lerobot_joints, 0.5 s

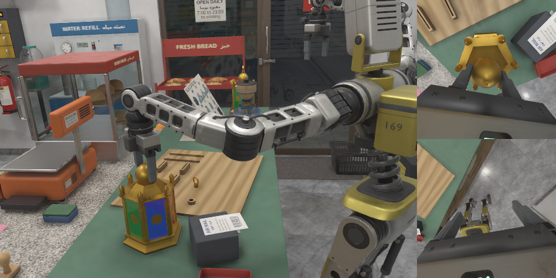R joints 154 37 -126 90 -43 101 -139, 388 -217 416, 0 0 -100, 0 -100 0, 110. L joints 45 87 -27 70 -98 106 -112, 336 631 200, 0 0 -100, -100 4 0, 59. Torso joints 465. Base. Camera -445 1040 603, 73 -59 -34, -64 -76 -5
{"right_j1.pos": 154.2, "right_j2.pos": 37.5, "right_j3.pos": -125.7, "right_j4.pos": 89.9, "right_j5.pos": -43.3, "right_j6.pos": 101.0, "right_j7.pos": -139.0, "right_grip.pos": 100, "left_j1.pos": 45.1, "left_j2.pos": 87.0, "left_j3.pos": -27.5, "left_j4.pos": 69.7, "left_j5.pos": -98.2, "left_j6.pos": 105.7, "left_j7.pos": -111.9, "left_grip.pos": 54, "t1.pos": 465.0, "forward.pos": 0.0, "left.pos": 0.0, "turn_left.pos": 0.0}

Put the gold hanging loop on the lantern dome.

{"right_j1.pos": 154.1, "right_j2.pos": 37.5, "right_j3.pos": -125.7, "right_j4.pos": 89.9, "right_j5.pos": -43.3, "right_j6.pos": 100.9, "right_j7.pos": -139.0, "right_grip.pos": 100, "left_j1.pos": 47.6, "left_j2.pos": 85.6, "left_j3.pos": -26.4, "left_j4.pos": 68.9, "left_j5.pos": -100.7, "left_j6.pos": 108.7, "left_j7.pos": -112.9, "left_grip.pos": 62, "t1.pos": 465.0, "forward.pos": 0.0, "left.pos": 0.0, "turn_left.pos": 0.0}
